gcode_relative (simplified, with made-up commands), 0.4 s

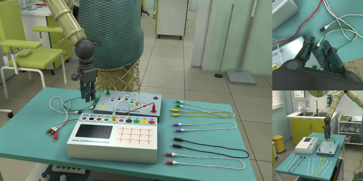R 599 124 86, 1 -1 -100, -59 -81 0, 28. Camera 1505 591 664, -85 -22 -48, -26 97 2

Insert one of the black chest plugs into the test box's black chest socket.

G91 G1 X-5.9 Y-6.4 Z-14.6 A0.2 B0.4 C-9.1 S28.1
